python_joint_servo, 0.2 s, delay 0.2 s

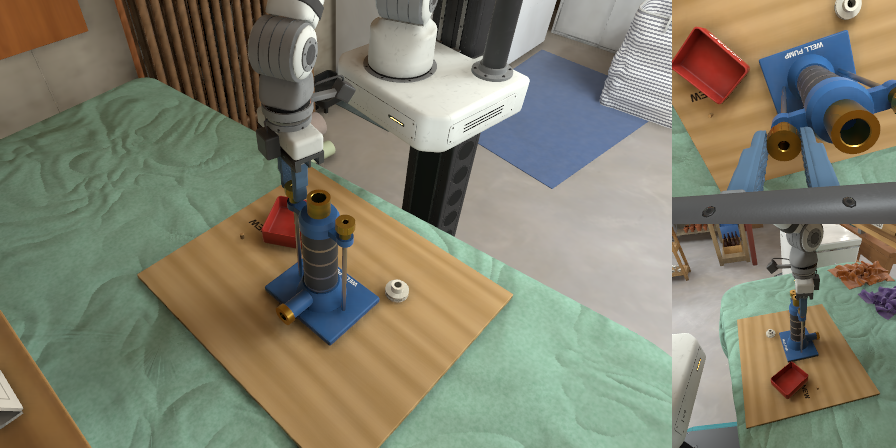R joints -28 28 108 0 44 -147, 509 234 1035, 0 0 -100, 9 100 0, 28. Torso joints 591. Camera 814 734 1538, -43 -56 -71, -79 61 0
arm.servo_j([-0.482, 0.486, 1.884, -0.001, 0.770, -2.573])
arm.gripper.move(0.028)
torso.move(0.591)

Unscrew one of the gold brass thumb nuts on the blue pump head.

arm.servo_j([-0.483, 0.487, 1.883, -0.001, 0.770, -2.141])
arm.gripper.move(0.043)
